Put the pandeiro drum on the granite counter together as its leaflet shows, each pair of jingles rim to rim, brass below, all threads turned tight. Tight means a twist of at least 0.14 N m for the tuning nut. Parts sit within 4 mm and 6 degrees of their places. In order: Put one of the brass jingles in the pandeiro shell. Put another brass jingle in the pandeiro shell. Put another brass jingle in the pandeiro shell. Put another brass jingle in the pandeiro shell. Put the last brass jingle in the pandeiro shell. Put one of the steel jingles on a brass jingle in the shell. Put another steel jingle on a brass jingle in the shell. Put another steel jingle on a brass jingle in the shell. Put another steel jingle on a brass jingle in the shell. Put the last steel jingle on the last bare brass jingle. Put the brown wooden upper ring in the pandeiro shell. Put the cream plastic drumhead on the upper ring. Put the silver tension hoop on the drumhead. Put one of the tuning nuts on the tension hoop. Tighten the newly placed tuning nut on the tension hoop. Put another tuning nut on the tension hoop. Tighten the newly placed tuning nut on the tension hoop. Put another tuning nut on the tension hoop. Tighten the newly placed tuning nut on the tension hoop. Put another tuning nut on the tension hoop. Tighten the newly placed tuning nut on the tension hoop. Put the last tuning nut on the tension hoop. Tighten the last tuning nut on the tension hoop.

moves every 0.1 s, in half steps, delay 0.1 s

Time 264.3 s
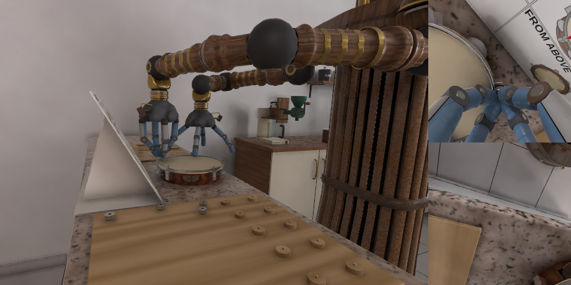C509 R485552517500600497493497400196t500363659i638500662m500639661r362500662e516470618 L453544466500600500409500458001t500510677i511492677m496490677r489502677e530468395

L502524496498540499500e498510510
Rm501492505 L502524496498540499500
L502524496500540500500
L502524496500540500500
L502524496498538499500
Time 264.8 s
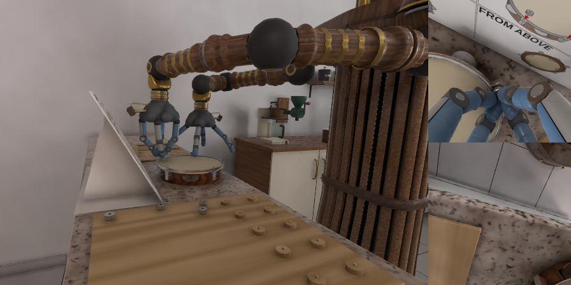C509 R485552517500600497493497400196t500363659i638500662m500639661r362500662e516470618 L453544466499600501400499494001t500510677i509489676m494489677r489503677e530468395

Rm501492505 L502524496498536499500
L502522496498530499500i479512486r523497485e499504506
L502522496498522499500
hold
hold
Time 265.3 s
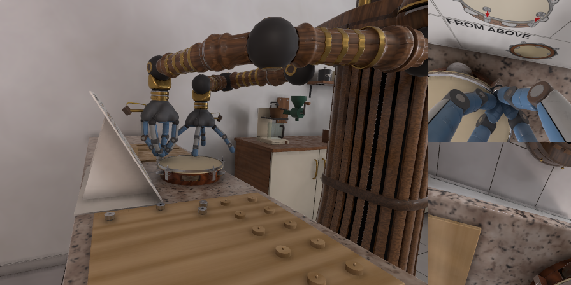C509 R485552517500600496493496400196t500363659i638500662m500638661r362500662e516470618 L453544466499600501402499520001t500510676i507488675m493490677r489503677e530468395

L502512496i481507486m504521485
L502502496t500492495i487507491m504515490r516497490
Rm500492505 L502498496t500503499i502506498m504500497r501497497
Lt500512502i514506503m504489502r489497501
Lt500513503i516505504m504487503r488497502
